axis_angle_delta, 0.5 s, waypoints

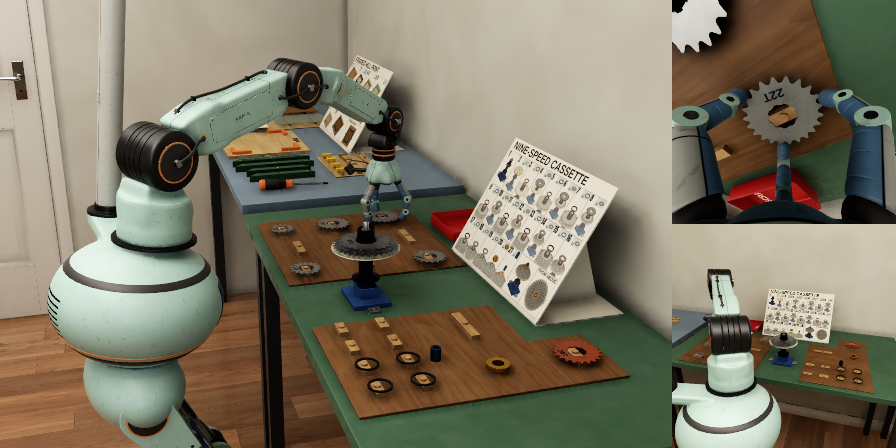R 612 264 18, -1 0 -100, 94 35 0, 88, tips 0 -54 147, 45 25 147, -44 25 147. Base. Camera -362 -1550 718, 40 86 -33, 91 -42 -1

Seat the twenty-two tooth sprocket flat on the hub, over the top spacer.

position: -0.2 -0.5 2.5; gripper: 7.3; thumb: 0.0 0.3 0.0; index: -0.4 -0.2 0.0; middle: 0.4 -0.2 0.0
